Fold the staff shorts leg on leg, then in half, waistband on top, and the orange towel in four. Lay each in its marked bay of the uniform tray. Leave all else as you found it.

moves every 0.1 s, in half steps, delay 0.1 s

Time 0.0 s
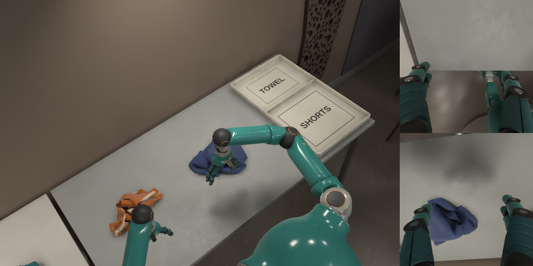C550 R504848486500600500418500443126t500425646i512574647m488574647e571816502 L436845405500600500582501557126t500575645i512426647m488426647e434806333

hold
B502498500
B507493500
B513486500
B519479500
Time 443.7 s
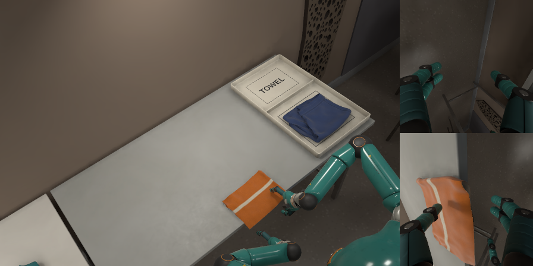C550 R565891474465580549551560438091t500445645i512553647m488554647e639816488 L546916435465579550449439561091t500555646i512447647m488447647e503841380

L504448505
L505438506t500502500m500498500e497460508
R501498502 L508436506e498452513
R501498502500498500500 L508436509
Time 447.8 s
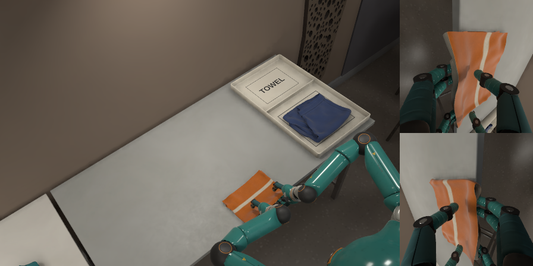C550 R564884478465579549551561439024t500479645i512521647m488520647e642812489 L536884458465580550449440562025t500520646i512478647m488479647e501819382

R505504496t500505500i500495500m500495500 L505506493t500494500i500506500
R503504495t500503501i500496501m500497501 L503504495t500494500i500506500m500506500
R505504493t500501502i500497501m500498501 L503504495i500506500m500506500
Rt500504500i500495500m500496500 Lt500494500m500506500
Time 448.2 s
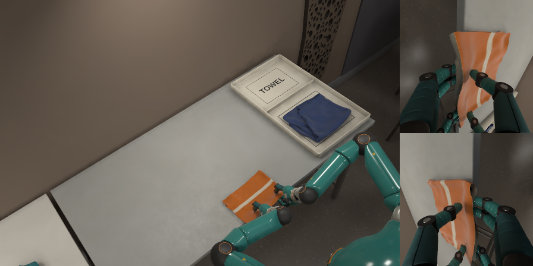C550 R564885477465579549551561439016t500484645i512517647m488517647e642813489 L537885457465580550449440562010t500513646i512486647m488486647e501820382

Rt500505500i500494500m500495500 Lt500494500i500506500m500506500
Rt500505500i500495500m500495500 Lt500494500i500507500m500506500
Rt500505500i500495500m500495500 Lt500494499i500507499m500506499
Rt500505500i500494500m500495500 Lt500493499i500507499m500507499
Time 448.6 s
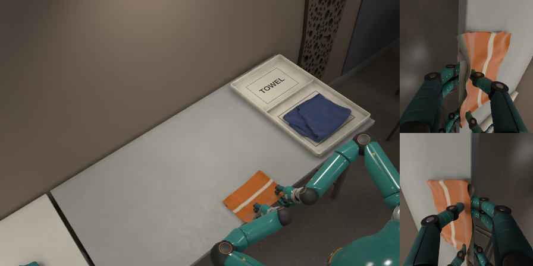C550 R565885477465579549551561439005t500489646i512511647m488511647e642813489 L537886456465580550449440562001t500509647i512491648m488491648e501820382

Rt500505500m500495500 Lt500497499i500508499m500507499
Rt500505500i500494500m500495500 Li500504498m500507499
Rt500506499i500493499m500494499 Lm500508499
Rt500502499m500493499 Lt500487495i500509496m500508496
Ri500492498m500493499 Lt500481491i500514494m500512494
Ri500496498m500492499 Lt500476488i500518492m500515491
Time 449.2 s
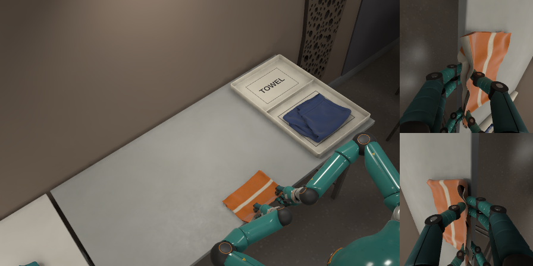C550 R565885477465579549551561439001t500490647i512507648m488508648e642813489 L538885456465580550449440562000t500510647i512493648m488493648e501820382

Rt500509496i500494497m500495497
Rt500516493i500489495m500491495
Rt500522489i500484492m500486492
Rt500522489
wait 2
R498498501499502498500 L500496500
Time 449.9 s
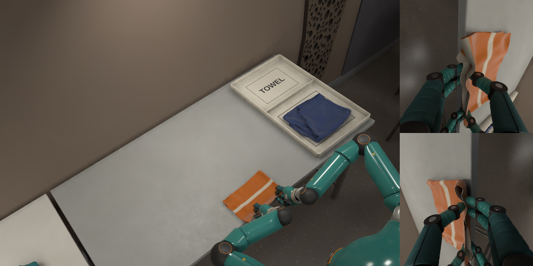C550 R565885477465579549551561439000t500490647i512506648m488507647e642813489 L538885456465580550449440562000t500509647i512493648m488493647e501820382

R500492503 L498492501498498501500
R498484504 L498486504
R497480505 L497480505
R495476507 L495476507e499480498
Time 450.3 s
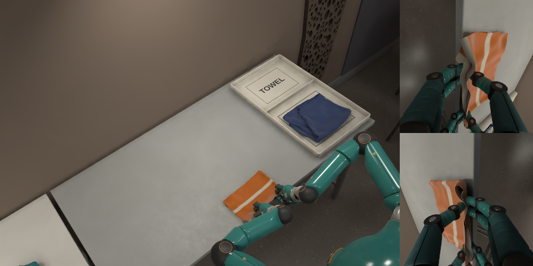C550 R564883478466580549551560438000t500490647i512506648m488507647e642811488 L537883457465580549449440562000t500509647i512493648m488493647e502819383

R495476507 L492476507e497478497
R495476507e504480499 L495476507
R495476507 L495476507
R495476507 L495476507
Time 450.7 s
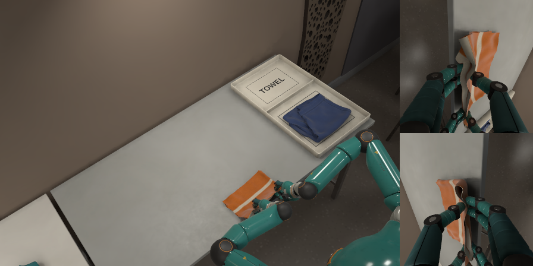C550 R563877479465580549551560438000t500490647i512506647m488507647e643807488 L536877459465580549449440562000t500509647i512493648m488493647e502814383

R497480505 L497480505
R498486504 L497486503
L498494501
hold
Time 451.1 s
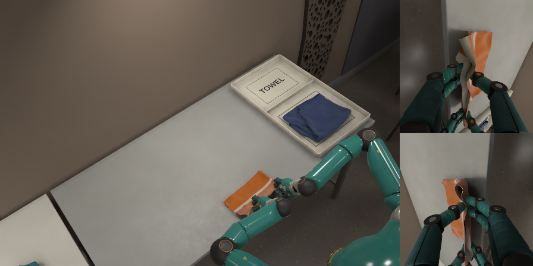C550 R563874480466580549551560438000t500490647i512506647m488507647e644806488 L536874459465580549449440562000t500509647i512493648m488493647e502813382

L500500500
hold
R500498500 L500500500
R495490504 L495490504
R491480511 L491478511
R486468518 L486468518
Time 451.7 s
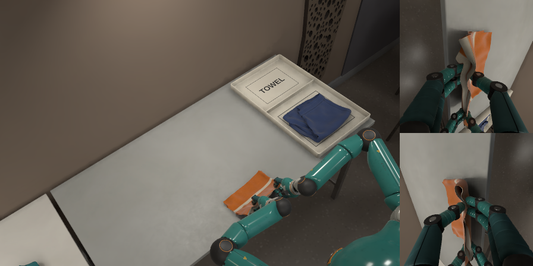C550 R562873481465580549551560438000t500490647i512506647m488507647e644805488 L535873460465580549449440562000t500509647i512493648m488493647e502812382

R483462520 L483462520
R482460522499500498500 L482460522499502498500
R480460523 L479462524
R479462524499500498500 L480462526499500498500
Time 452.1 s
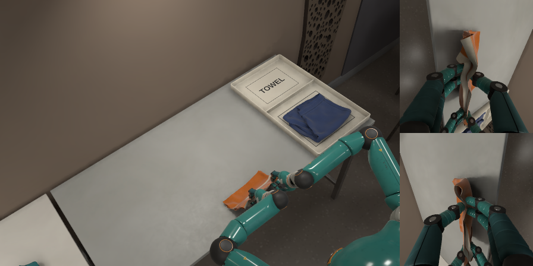C550 R558863486466581549551559438000t500490647i512506647m488507647e644801487 L531864465466581548449441563000t500509647i512492648m488493647e502808381

R479464524499500498500 L480462526499500498500
R479464524497500500500 L478464527499500498500
R477464525496500498500 L476464527497500500500e508480506
R477466528e488482492 L476466527496500498500e508478506
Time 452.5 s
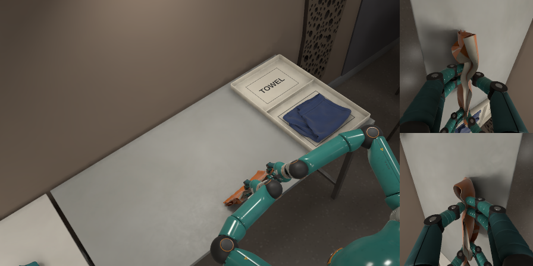C550 R554857490467582547552557436000t500490647i512506647m488507647e643798486 L527857470467582547448442563000t500509647i512492648m488493647e503804382

R476466527499500498500 L476466527
R476464527499500498500 L476464527499500498500
R476470527497500497500 L476470527
R474464528 L474466528499500498500
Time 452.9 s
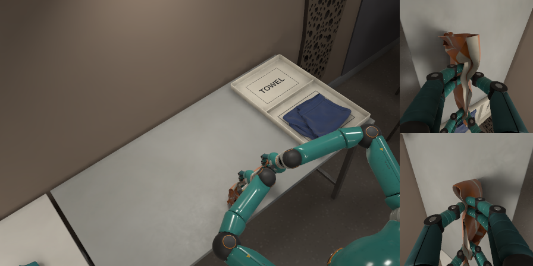C550 R548849496468583545553555435000t500490647i512506647m488507647e639795484 L522849475468583545448445565000t500509647i512492648m488493647e505801384

R474466525499500498500 L474466525499500498500
R473466524 L474466525
R473466524499500498500 L473466527497500500500
R471468525 L471468525
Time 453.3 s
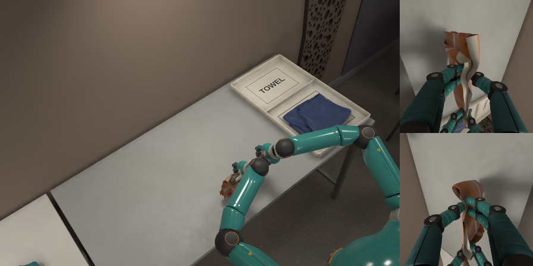C550 R543842502469584544553554435000t500490647i512506647m488507647e634794482 L516842481469584544447446566000t500509647i512492648m488493647e508799387

R471468525 L471468525
R471470525500500500500 L470470526
R471470525 L470470526
R472476522 L473476524
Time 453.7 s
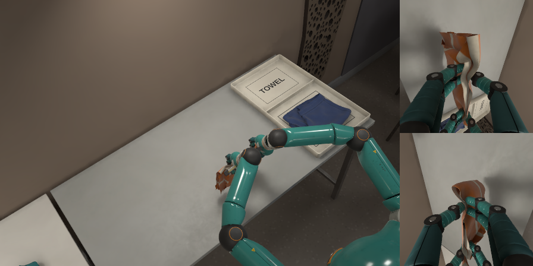C550 R537835507470585543554552434000t500490647i512506647m488507647e627793479 L510835487470585543447447566000t500509647i512492648m488493647e511798390

R476478518 L476480518
R482484513 L482486513
R488490511 L487488509
R492496507 L494494505
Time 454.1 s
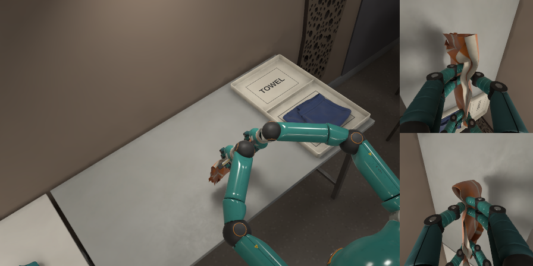C550 R532831511470585543554552434000t500490647i512506647m488507647e622793476 L505831491470585543447447566000t500509647i512492648m488493647e514797393

hold
hold
hold
hold
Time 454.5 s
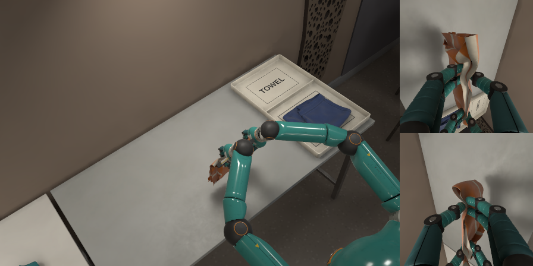C550 R531831511470585543554553434000t500490647i512506647m488507647e622793475 L505831491469585544447447566000t500509647i512492648m488493647e514797393

hold
hold
hold
hold
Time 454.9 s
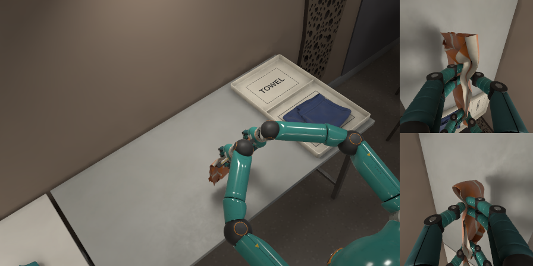C550 R531831511470585543554553434000t500490647i512506647m488507647e622793476 L505831491469585544447447566000t500509647i512492648m488493647e514797393

L500500500499500498500
hold
hold
hold
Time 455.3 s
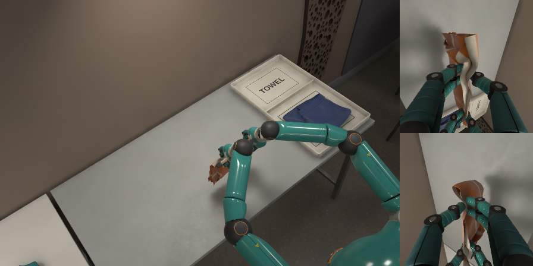C550 R531831511470585543554553434000t500490647i512506647m488507647e622793476 L505831491470585543447448566000t500509647i512492648m488493647e514797393

hold
hold
hold
hold
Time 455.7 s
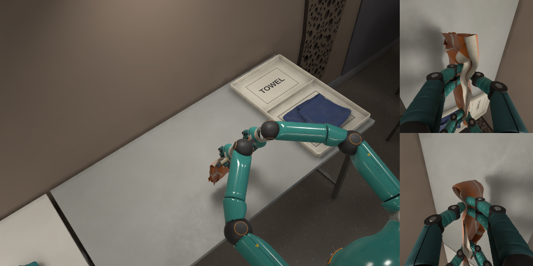C550 R531831511470585543554553434000t500490647i512506647m488507647e622793476 L505831491470585543447448566000t500509647i512492648m488493647e514797393

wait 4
B501499500
B502498500
B503495500
B505492499
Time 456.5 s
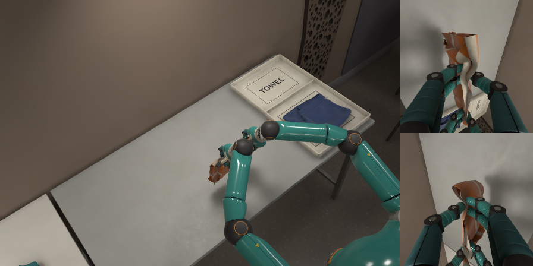C550 R531831512470585543554553434000t500490647i512506647m488507647e622793477 L505831491470585543447448566000t500509647i512492648m488493647e514797394

B506490499
B508488499
B509485500
B511483499
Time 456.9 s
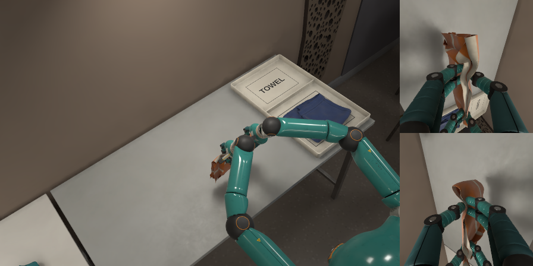C550 R534831518470585544554553434000t500490647i512506647m488507647e624793483 L507831497470585543447448567000t500509647i512492648m488493647e517797400

B512481499
R501500502 B513478499
B514476499
B516475498
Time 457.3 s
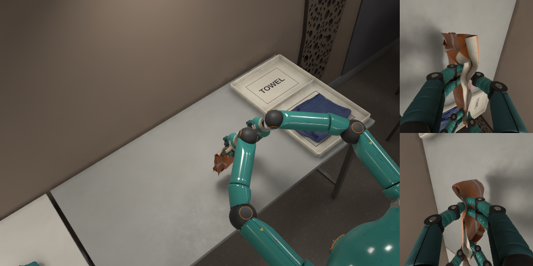C550 R538831527470585544554553434000t500490647i512506647m488507647e629793493 L511831507470585543447448567000t500509647i512492648m488493647e521797411

B517473498
B518471499
B519469499
B520467498
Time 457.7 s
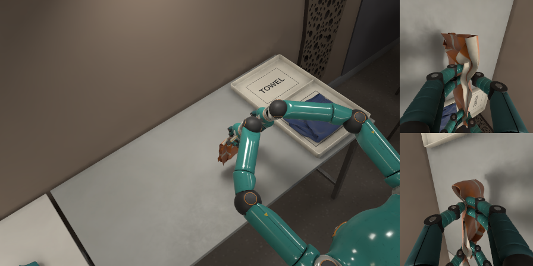C550 R543831541470585544553553434000t500490647i512506647m488507647e634793507 L517831521470585543447448567000t500509647i512492648m488493647e526797425

B521466498
B522465498
B523464498
B523463498
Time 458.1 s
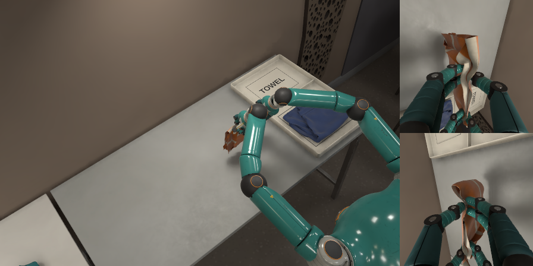C550 R551831559471585544553553433000t500490647i512506647m488507647e642793524 L524831538471585544448448567000t500509647i512492648m488493647e533797443

B523462498
B524461498
B525460498
B525460497
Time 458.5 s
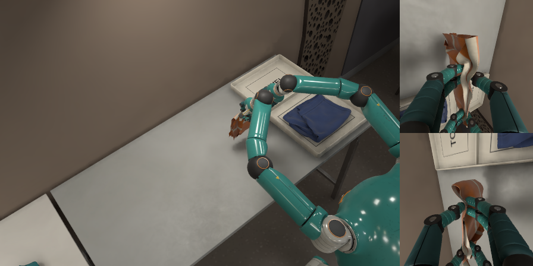C550 R559831577471585544552553433000t500490647i512506647m488507647e650793542 L532831557471585544448448568000t500509647i512492648m488493647e540797462

B525460497
B525460498
B524460498
B524460498
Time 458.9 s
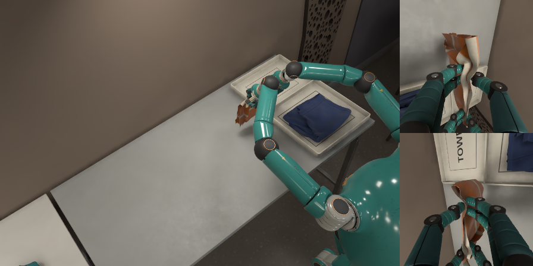C550 R568831597471585544552553433000t500490647i512506647m488507647e658793561 L541831578471585544449448568000t500509647i512492648m488493647e548797482

B525461498
B525461498
B524462498
B523462498
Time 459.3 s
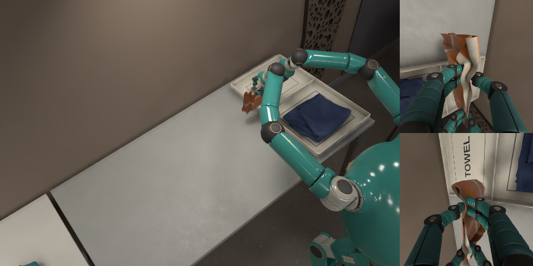C550 R576831617471585544551553432000t500490647i512506647m488507647e666793580 L549831597472585544449448568000t500509647i512492648m488493647e556797501

B522463498
B522465498
B521466498
B520467498
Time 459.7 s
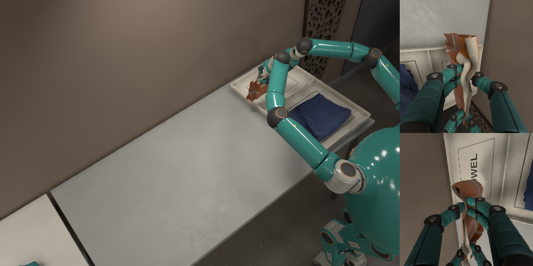C550 R585831635472585545551553432000t500490647i512506647m488507647e674793597 L557831615472585544450448569000t500509647i512492648m488493647e563797519

B519469498
B519470498
B518472499
B516474499
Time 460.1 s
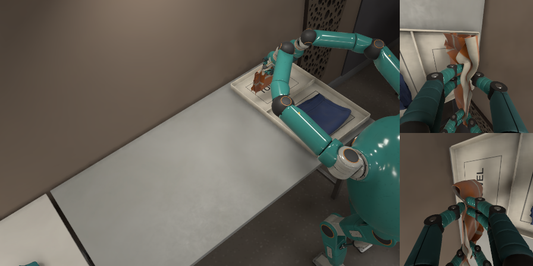C550 R592831650472585545551553432000t500490647i512506647m488507647e681793611 L564831630472585544450448569000t500509647i512492648m488493647e569797534

B515476499
B513478498
B512480499
B511482499
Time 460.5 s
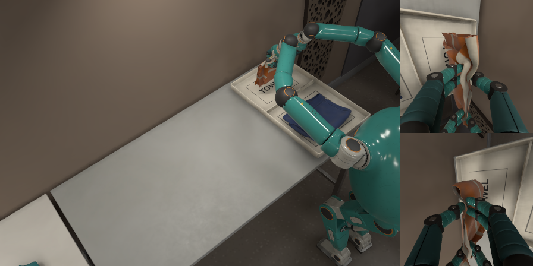C550 R597831661472585545550553432000t500490647i512506647m488507647e686793622 L569831642472585544450448569000t500509647i512492648m488493647e574797545

B510485499
B508487499
B507489500
B505492500
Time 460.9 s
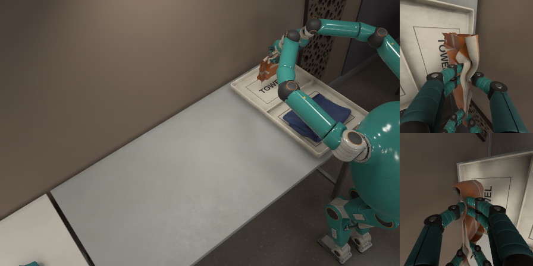C550 R600831668472585545550553431000t500490647i512506647m488507647e689793628 L573831649472585545450448569000t500509647i512492648m488493647e577797552

B503495499
B502497499
hold
hold
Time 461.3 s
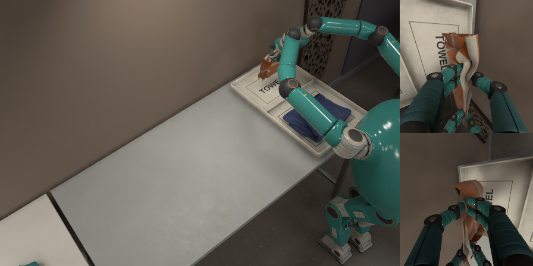C550 R601831671472585545550553431000t500490647i512506647m488507647e690793630 L574831652472585545450448569000t500509647i512492648m488493647e578797553

hold
hold
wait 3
L498500501
R495502504 L492502507501502502500
